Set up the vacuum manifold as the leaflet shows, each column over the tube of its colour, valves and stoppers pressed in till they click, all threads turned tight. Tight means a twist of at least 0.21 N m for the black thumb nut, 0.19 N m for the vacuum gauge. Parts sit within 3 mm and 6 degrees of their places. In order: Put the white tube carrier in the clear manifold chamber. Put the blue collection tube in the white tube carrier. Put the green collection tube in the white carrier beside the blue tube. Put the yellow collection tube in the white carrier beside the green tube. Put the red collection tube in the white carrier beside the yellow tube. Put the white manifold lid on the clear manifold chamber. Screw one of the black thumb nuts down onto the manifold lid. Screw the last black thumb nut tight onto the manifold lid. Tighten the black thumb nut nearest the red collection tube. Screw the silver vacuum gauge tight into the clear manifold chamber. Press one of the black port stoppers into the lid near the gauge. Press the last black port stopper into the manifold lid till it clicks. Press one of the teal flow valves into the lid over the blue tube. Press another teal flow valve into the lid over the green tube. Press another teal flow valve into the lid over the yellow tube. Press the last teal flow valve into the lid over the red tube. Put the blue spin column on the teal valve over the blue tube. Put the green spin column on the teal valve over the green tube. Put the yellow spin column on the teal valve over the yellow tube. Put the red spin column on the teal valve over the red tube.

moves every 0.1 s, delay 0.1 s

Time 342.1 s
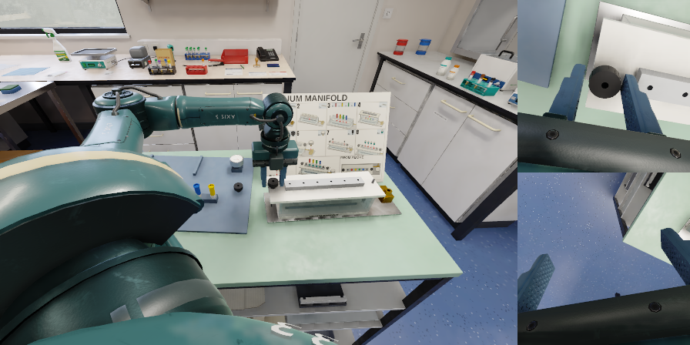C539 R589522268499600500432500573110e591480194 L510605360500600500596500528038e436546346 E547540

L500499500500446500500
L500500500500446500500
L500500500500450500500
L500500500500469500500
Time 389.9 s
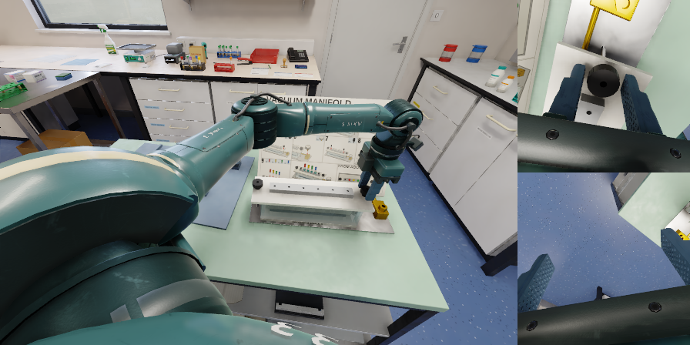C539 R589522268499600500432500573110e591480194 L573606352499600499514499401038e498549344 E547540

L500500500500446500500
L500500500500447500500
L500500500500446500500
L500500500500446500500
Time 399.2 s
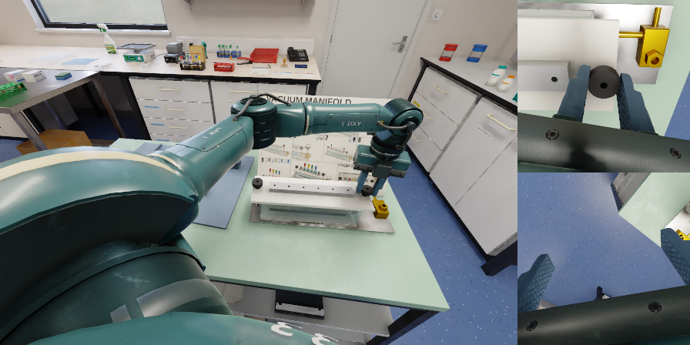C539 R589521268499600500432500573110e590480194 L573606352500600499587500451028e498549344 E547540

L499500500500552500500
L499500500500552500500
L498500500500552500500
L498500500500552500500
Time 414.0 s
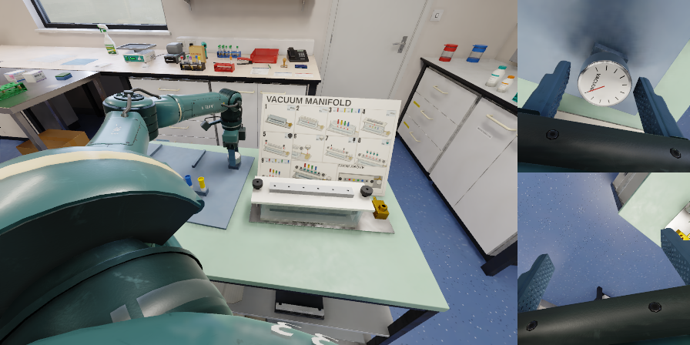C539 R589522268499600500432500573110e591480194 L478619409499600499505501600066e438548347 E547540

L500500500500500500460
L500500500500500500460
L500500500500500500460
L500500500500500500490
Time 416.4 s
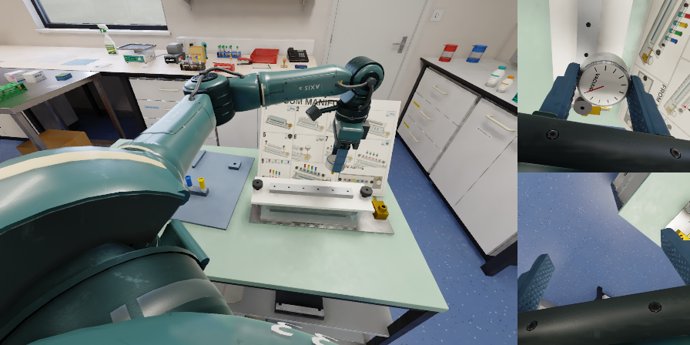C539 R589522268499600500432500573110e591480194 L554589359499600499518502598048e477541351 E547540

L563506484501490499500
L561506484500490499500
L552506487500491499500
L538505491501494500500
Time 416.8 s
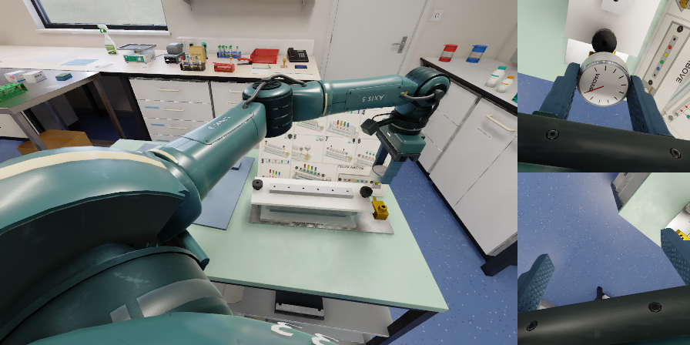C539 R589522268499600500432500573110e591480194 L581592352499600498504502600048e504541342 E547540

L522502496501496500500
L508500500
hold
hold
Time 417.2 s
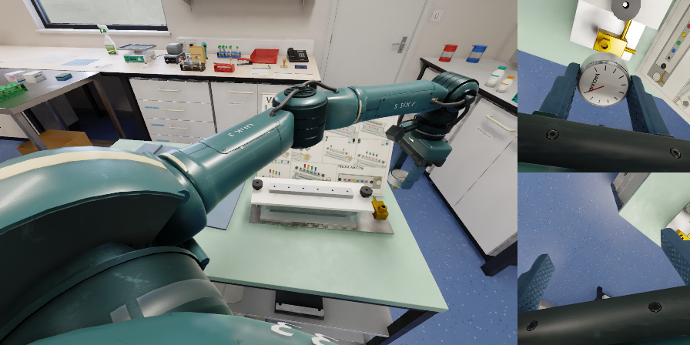C539 R589522268499600500432500573110e591480194 L589593350499600499499501600048e517541333 E547540

hold
L500508500
L500518501
L500524501
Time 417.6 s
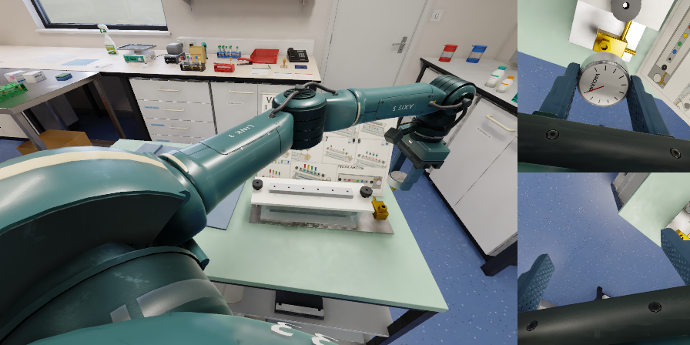C539 R589522268499600500432500573110e591480194 L589597350499600499499501600048e517543333 E547540

L500527500
L499526500
L500522500
L500517500
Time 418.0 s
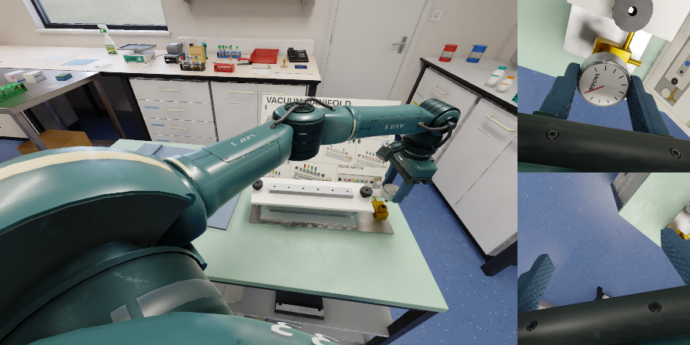C539 R589522268499600500432500573110e591480194 L589607350499600499499501600048e517547332 E547540

L500512500
L500508500
L500506499500504499500
L500504500500523500500
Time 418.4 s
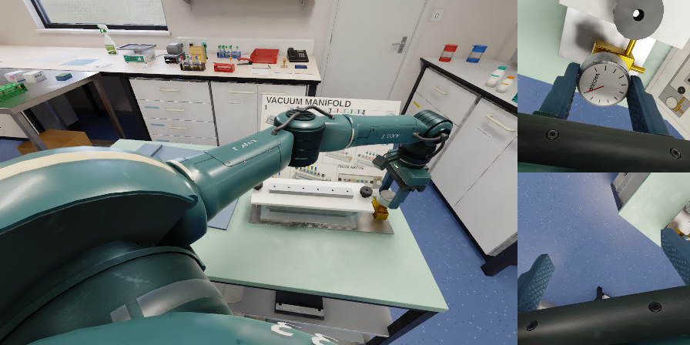C539 R589522268499600500432500573110e591480194 L589612350500600499501501600048e516550332 E547540

L500501500500544500500
L500501500500553500500
L500501500500555500500
L500501500500554500500
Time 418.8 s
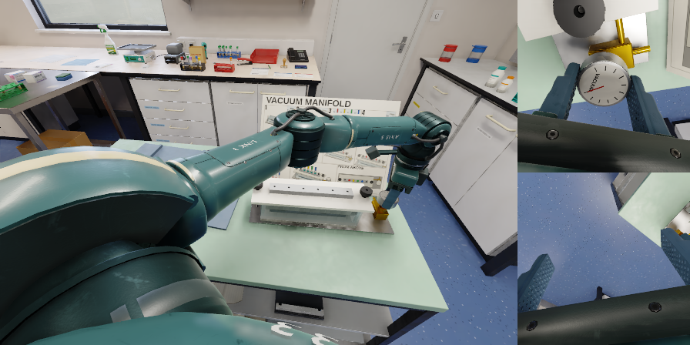C539 R589522268499600500432500573110e591480194 L589612350500600499560501580048e517550332 E547540

L500501499500554500500
L500501499500554500500
L500501499500555500500
L500501499500555500500
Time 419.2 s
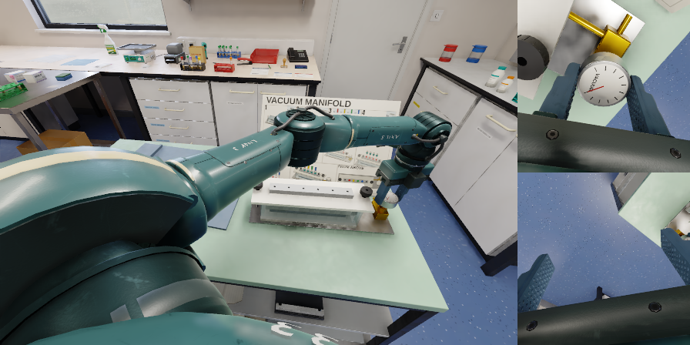C539 R589522268499600500432500573110e591480194 L589612350500600499600500499048e517550332 E547540

L500501499500555500500
L499501499500554500500
L499501499500554500500
L499501499500555500500
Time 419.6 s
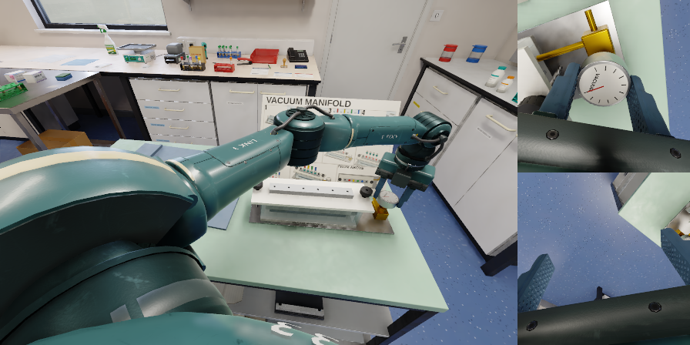C539 R589522268499600500432500573110e591480194 L589612350500600499574500433048e517550332 E547540

L499501499500555500500
L499501499500555500500
L499501499500554500500
L499501499500554500500
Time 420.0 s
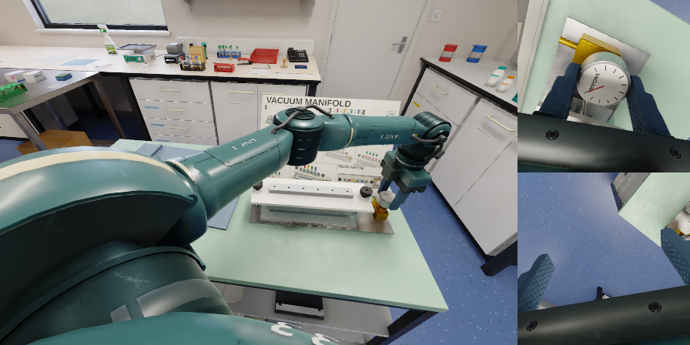C539 R589522268499600500432500573110e591480194 L589612350500600499489499401048e516549332 E547540

L499501499500554500500
L499501499500555500500
L499501499500554500500
L499501499500555500500
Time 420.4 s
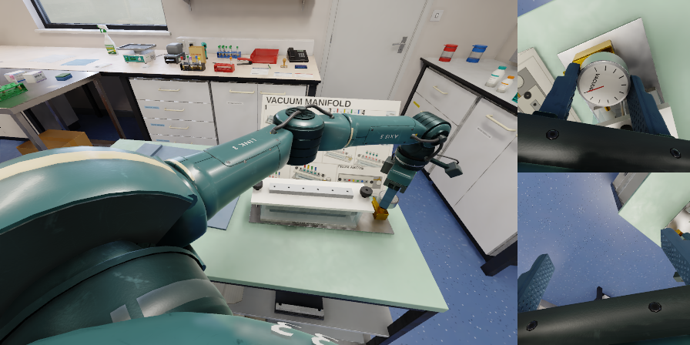C539 R589522268499600500432500573110e591480194 L589612350500600499419500441048e516549332 E547540

L499501499500554500500
L499501500500554500500
L499501500500554500500
L499501500500554500500
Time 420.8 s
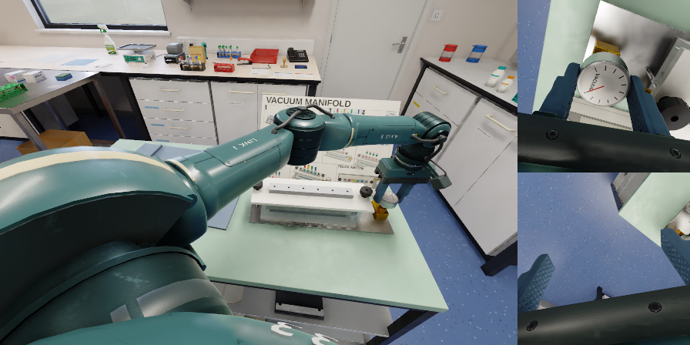C539 R589522268499600500432500573110e591480194 L589612350500600499402500519048e517549332 E547540

L499501500500555500500
L499501500500555500500
L499501500500550500500
L499501500500531500500
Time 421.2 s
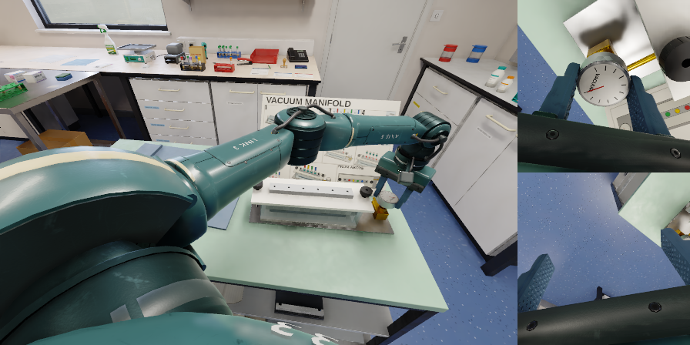C539 R589522268499600500432500573110e591480194 L589613350500600499447501585048e517549332 E547540

hold
hold
hold
L499501500500493500510
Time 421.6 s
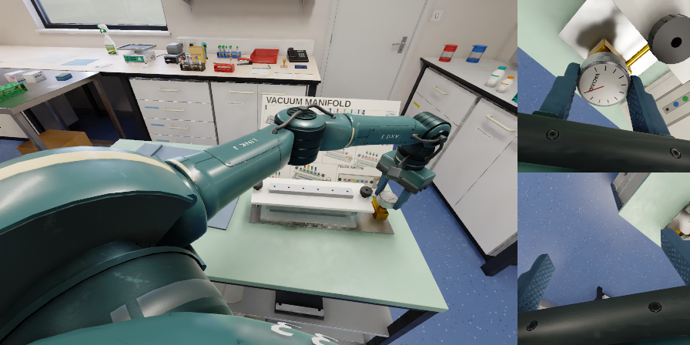C539 R589522268499600500432500573110e591480194 L589613350500600499455501589048e517549332 E547540

L499501500500484500508
L500500500500468500500
L500500500500453500500
L500500500500447500500
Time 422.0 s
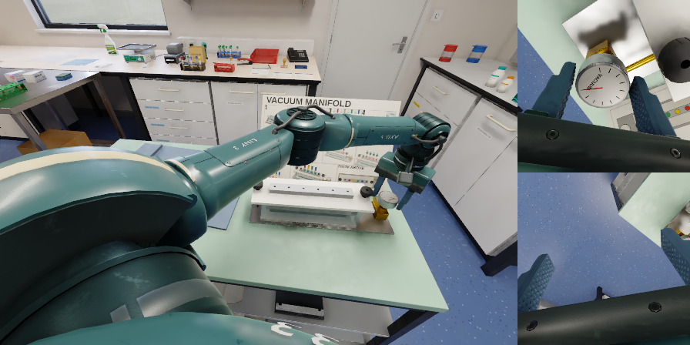C539 R589522268499600500432500573110e591480194 L589613350500600499420500560056e517549332 E547540

L500500500500446500500
L500499500500446500500
L500499500500447500500
L500500500500446500500
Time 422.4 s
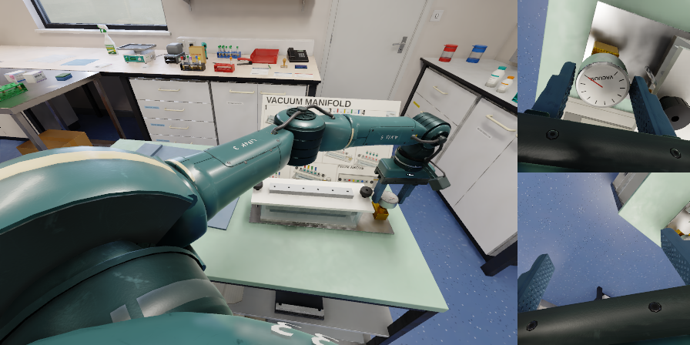C539 R589522268499600500432500573110e591480194 L589613350500600499400500492056e517549332 E547540

L500500500500445500500
L500500500500446500500
L500500500500447500500
L500500500500447500500
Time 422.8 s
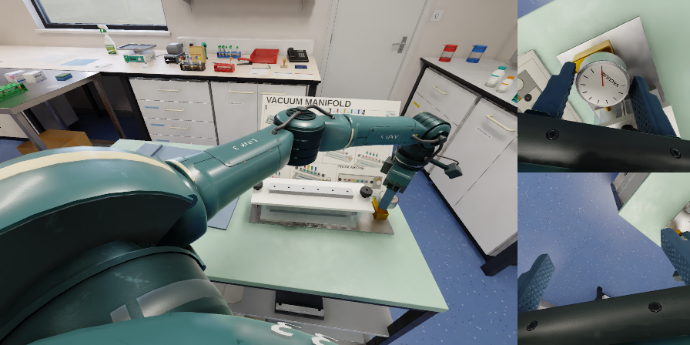C539 R589522268499600500432500573110e591480194 L589613350500600499447499415056e517550332 E547540

L500500500500446500500
L500500500500445500500
L500500500500446500500
L500500500500446500500
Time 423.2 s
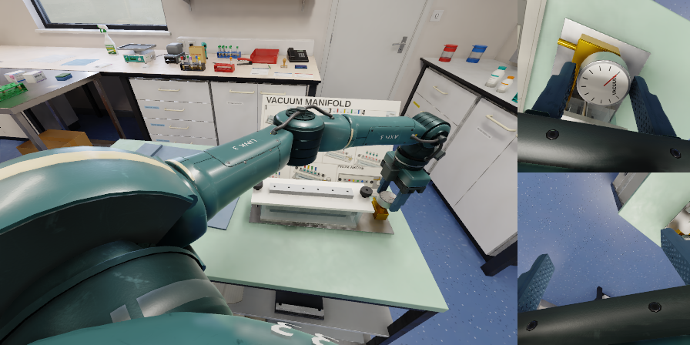C539 R589522268499600500432500573110e591480194 L589613350500600499516499401056e516550332 E547540

L500500500500446500500
L500500500500446500500
L500500500500447500500
L500500500500446501500
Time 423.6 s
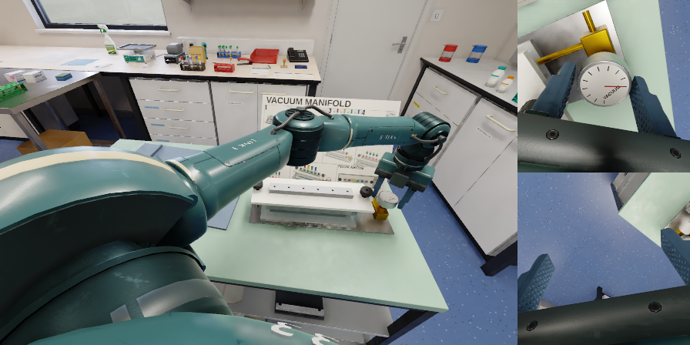C539 R589522268499600500432500573110e591480194 L589613350500600499584499445056e516550332 E547540

L500500500500445501500
L501500499500446500500
L500500499500447500500
L500500500500446500500
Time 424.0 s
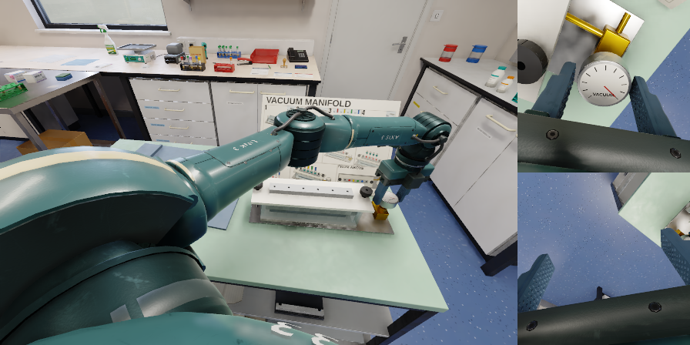C539 R589522268499600500432500573110e591480194 L589613350500600499594501534056e517550332 E547540

L500500501500446500500
L500500500500446500500
L500500500500449500500
L500500500500469500500
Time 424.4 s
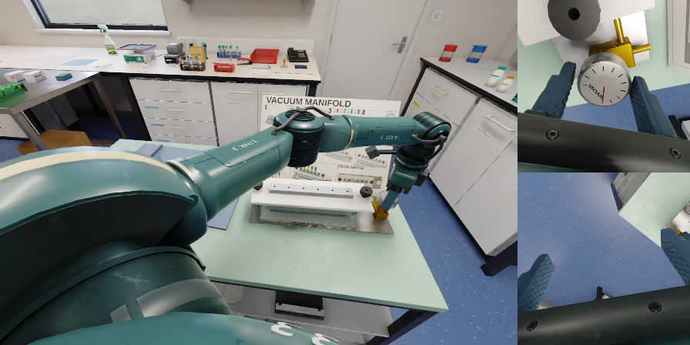C539 R589522268499600500432500573110e591480194 L589612350500600499540501592056e517550332 E547540

L500500500500489500500
hold
hold
L500500500500501500460
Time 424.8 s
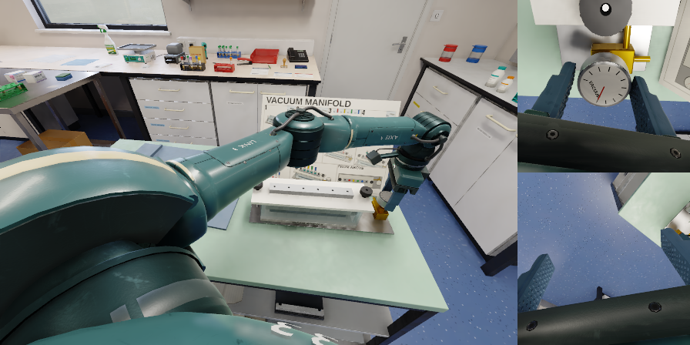C539 R589522268499600500432500573110e591480194 L589612350500600499531501595056e517550332 E547540

L500500500500500500460
L500500500500500500460
L500500499500500500490
L500500499500504500490
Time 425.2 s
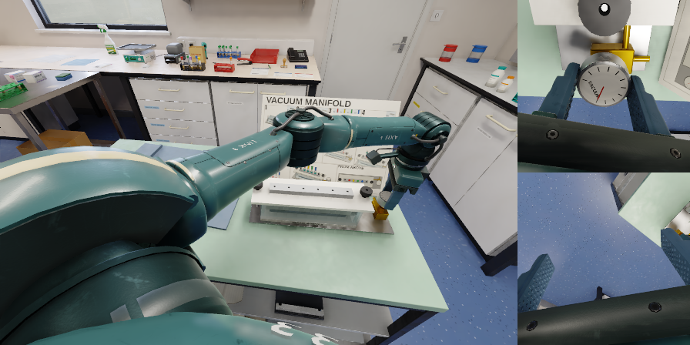C539 R589522268499600500432500573110e591480194 L589613350500600499531501595049e516550332 E547540

L499500500500523500490
L499500500500544500500
L499500500500552500500
L499500500500553500500
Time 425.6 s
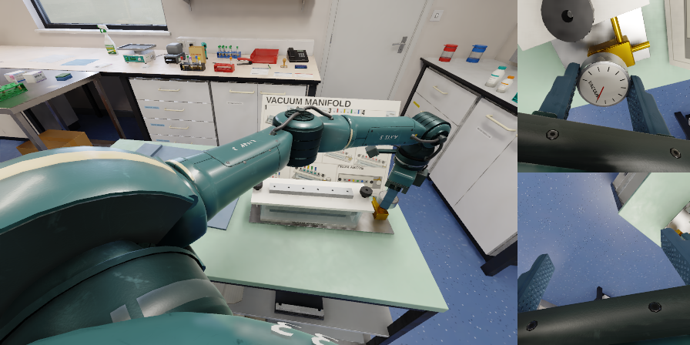C539 R589522268499600500432500573110e591480194 L589613350500600499569501572049e516550332 E547540

L499500500500551500500
L499500500500551500500
L499500500500552500500
L499500500500552500500
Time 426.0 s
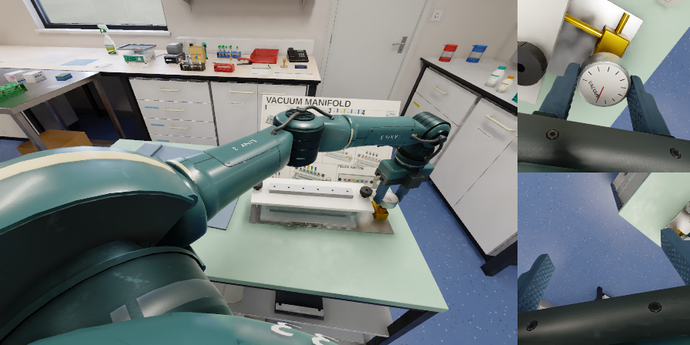C539 R589522268499600500432500573110e591480194 L589613350500600499600500503049e516550332 E547540

L499500500500551500500
L499500500500552500500
L499500500500552500500
L499500500500552500500
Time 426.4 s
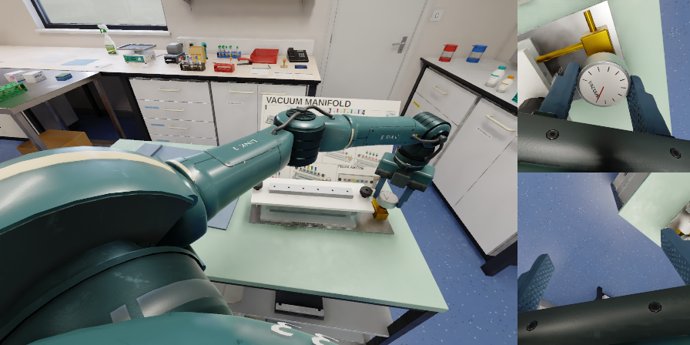C539 R589522268499600500432500573110e591480194 L589613350500600499566500425049e517550332 E547540

L500500500500551500500
L500500500500551500500
L500500500500552500500
L500500500500552500500
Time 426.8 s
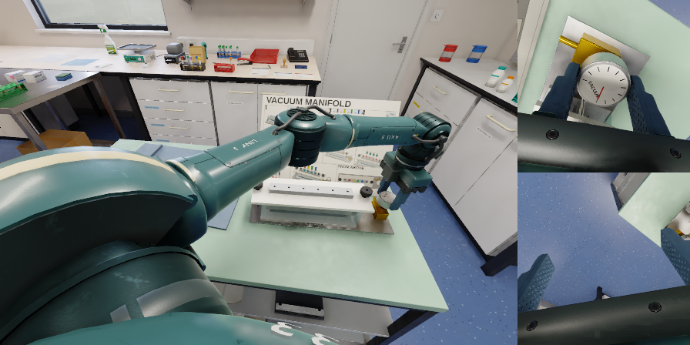C539 R589522268499600500432500573110e591480194 L589613350499600499493499400049e517550332 E547540

L500500500500551500500
L500500500500550500500
L500500500500551500500
L500500500500551500500
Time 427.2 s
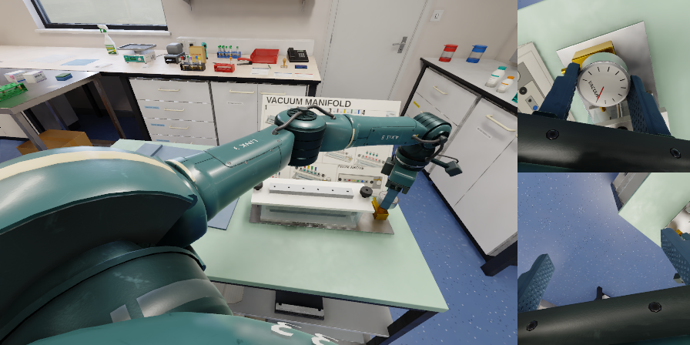C539 R589522268499600500432500573110e591480194 L589613350500600499425499434049e517549332 E547540

L500500500500551500500
L500500500500551500500
L500500500500551500500
L500500500500550500500
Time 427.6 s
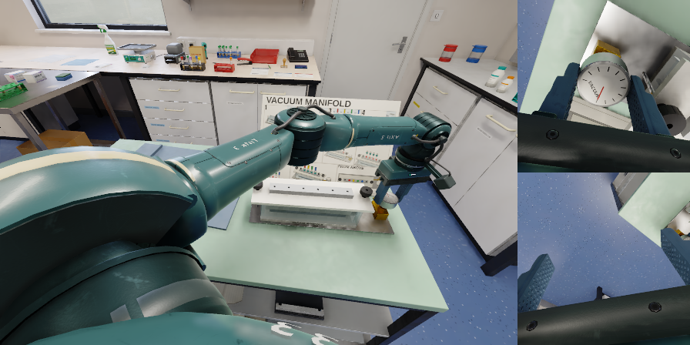C539 R589522268499600500432500573110e591480194 L589613350500600500400500506049e517549332 E547540

L500500500500550500500
L500500500500551500500
L500500500500551500500
L500500499500547500500
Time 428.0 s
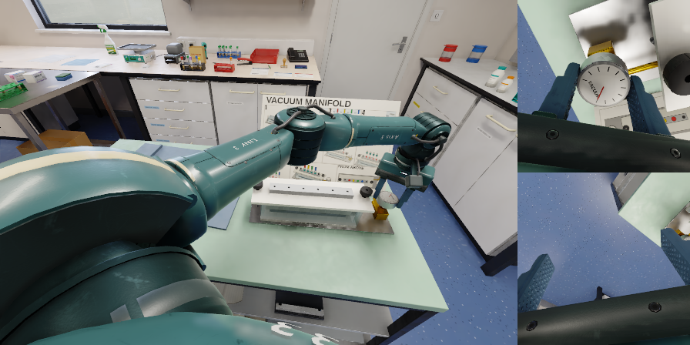C539 R589522268499600500432500573110e591480194 L589613350500600499433500574049e517549332 E547540

L500500499500529500500
L500500499500510500500
hold
hold
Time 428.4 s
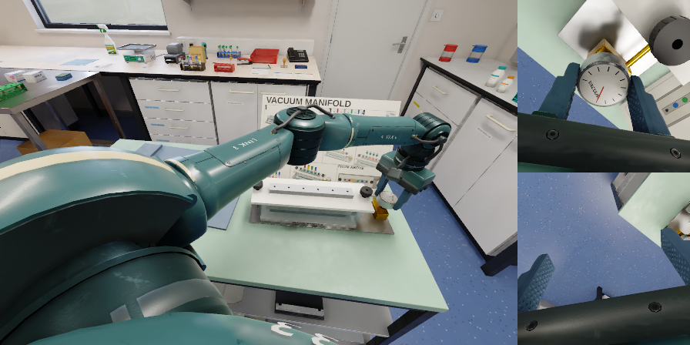C539 R589522268499600500432500573110e591480194 L589613350500600499455500589049e517549332 E547540

L500500500500493500510
L500500500500484500507
L500500500500470500500
L500500500500457500500
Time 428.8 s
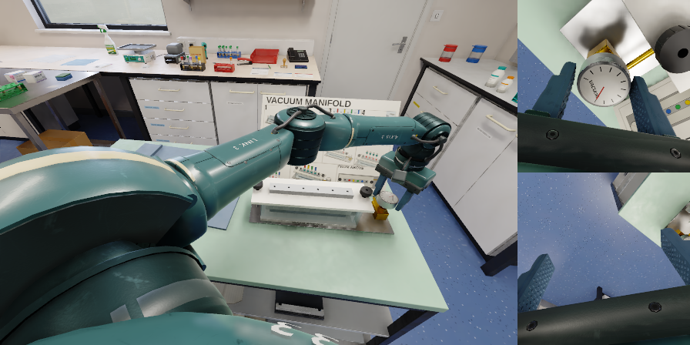C539 R589522268499600500432500573110e591480194 L589613350500600499433500574056e517549332 E547540

L500500500500451500500
L500500500500450500500
L500500500500451500500
L500500500500450500500
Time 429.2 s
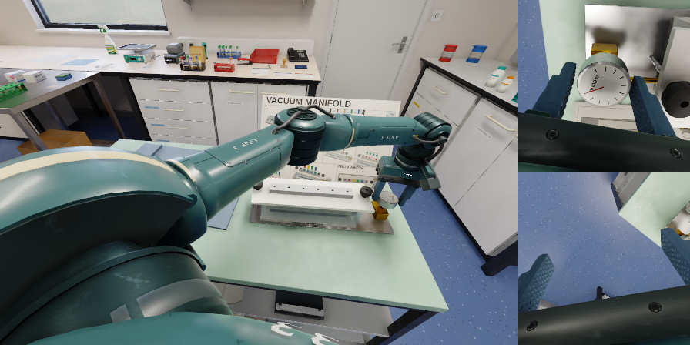C539 R589522268499600500432500573110e591480194 L589613350500600500402500519056e517549332 E547540

L500500500500450500500
L500500500500450500500
L500500500500450500500
L500500500500450500500
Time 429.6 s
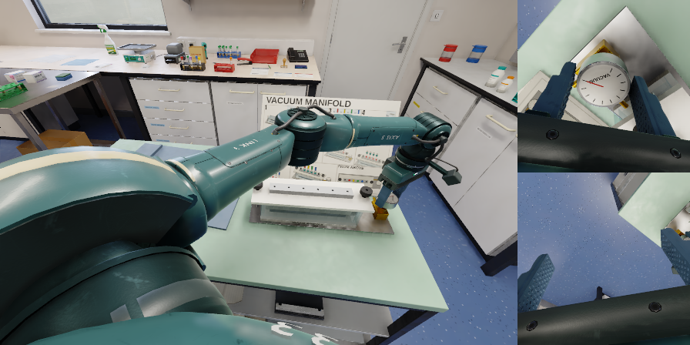C539 R589522268499600500432500573110e591480194 L589613350499600499422499437056e517549332 E547540

L500500500500450500500
L500500500500451500500
L500500500500451500500
L500500500500450500500
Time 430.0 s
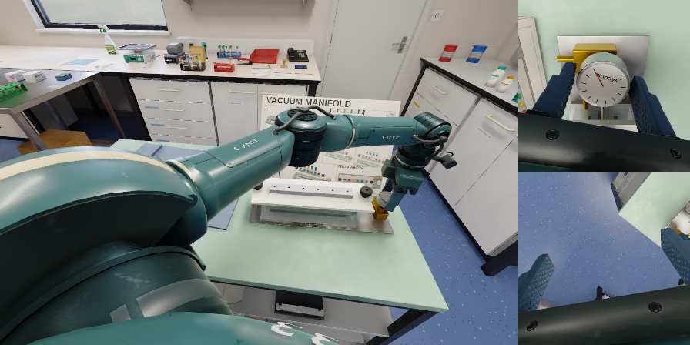C539 R589522268499600500432500573110e591480194 L589613350499600499487499401056e517550332 E547540

L499500500500450500500
L499500500500450500500
L500500500500450500500
L501500500500450500500
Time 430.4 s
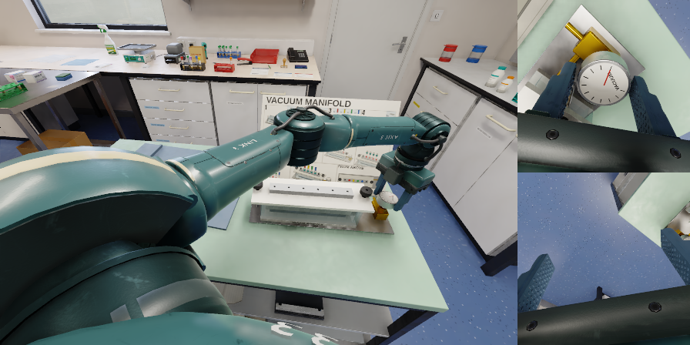C539 R589522268499600500432500573110e591480194 L589613350500600499552499415056e517550332 E547540

L500500500500451500500
L500500500500450500500
L500500500500450500500
L500500500500450501500
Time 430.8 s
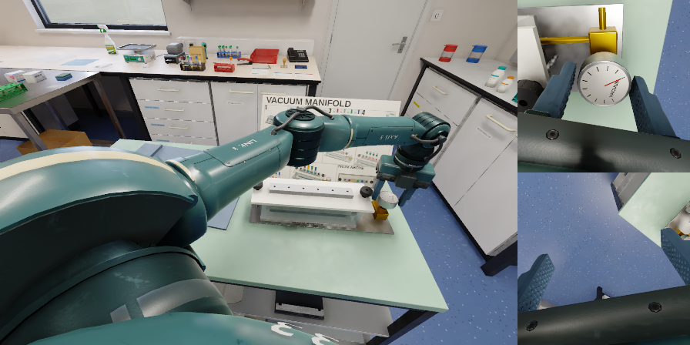C539 R589522268499600500432500573110e591480194 L589613350500600499599500484056e516550332 E547540

L500500500500451501500
L500500500500454500500
L500500500500471500500
L500500500500490500500
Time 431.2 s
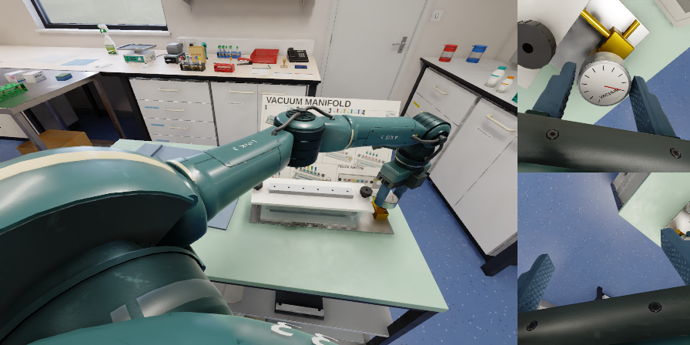C539 R589522268499600500432500573110e591480194 L589613350500600499590501545056e517550332 E547540

hold
hold
L500500500500501500460
L500500500500500500460
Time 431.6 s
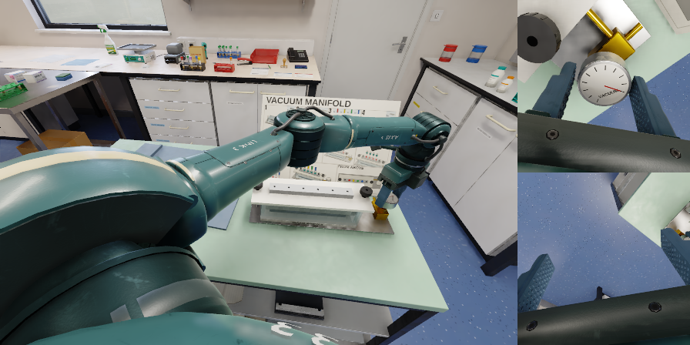C539 R589522268499600500432500573110e591480194 L589613350500600499589501545055e517550332 E547540

L500500500500500500460
L499500500500500500490
L499500500500504500490
L499500500500523500490
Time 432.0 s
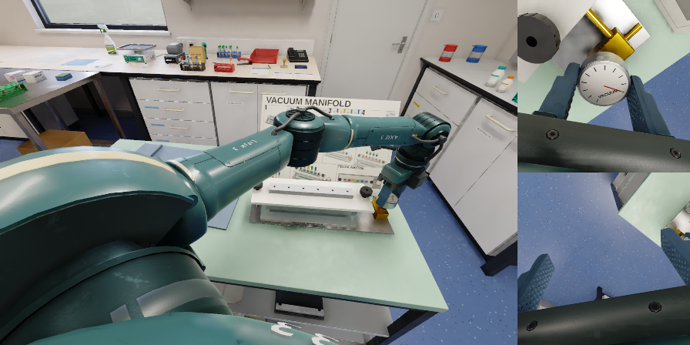C539 R589522268499600500432500573110e591480194 L589613350500600499590501544049e516550332 E547540

L499500500500544500500
L499501500500552500500
L499501500500552500500
L499500500500551500500
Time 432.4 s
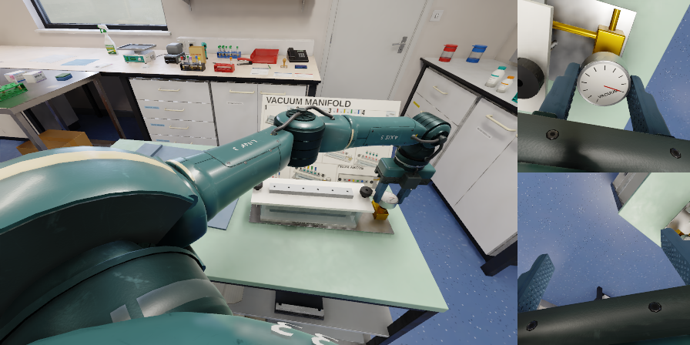C539 R589522268499600500432500573110e591480194 L589613350500600499599500483049e517550332 E547540

L499500500500551500500
L499500500500552500500
L499500501500551500500
L499500501500552500500
